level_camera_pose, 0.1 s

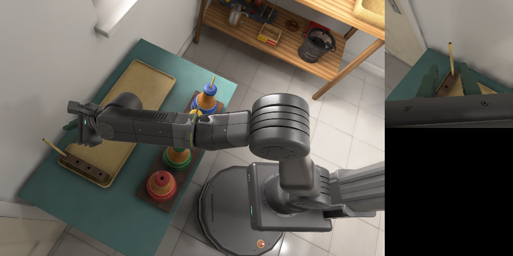R -277 700 256, -79 61 -10, -15 -3 99, 32. Base. Camera 991, 12 91 39, 99 -13 0
R431675314421561490485497599032 B500500500

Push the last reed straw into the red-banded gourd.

R423677314421561490485497599032
